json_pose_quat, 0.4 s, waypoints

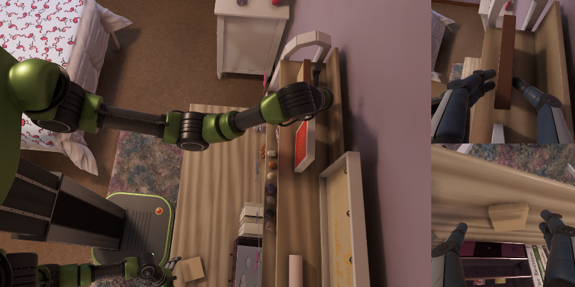R 392 -208 69, 39 14 -91, -33 94 0, 126, tips 0 -72 146, 12 71 147, -12 71 147. L 768 359 711, 0 57 -82, 100 0 0, 26, tips 0 23 145, 12 -20 147, -12 -21 147. Camera 540 -133 1539, -3 35 -94, 100 9 0
{"right": {"position": [0.392, -0.208, 0.069], "rotation": [0.211, -0.163, 0.963, 0.037], "gripper": 0.126, "thumb": [0.000, -0.072, 0.146], "index": [0.012, 0.071, 0.147], "middle": [-0.012, 0.071, 0.147]}, "left": {"position": [0.768, 0.359, 0.711], "rotation": [0.212, -0.675, -0.674, -0.214], "gripper": 0.026, "thumb": [0.000, 0.023, 0.145], "index": [0.012, -0.020, 0.147], "middle": [-0.012, -0.021, 0.147]}}

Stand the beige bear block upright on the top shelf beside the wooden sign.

{"right": {"position": [0.392, -0.209, 0.068], "thumb": [0.000, -0.071, 0.146], "index": [0.012, 0.070, 0.147]}, "left": {"position": [0.761, 0.328, 0.751], "gripper": 0.099, "thumb": [0.000, 0.061, 0.145], "index": [0.012, -0.059, 0.146], "middle": [-0.012, -0.060, 0.147]}}
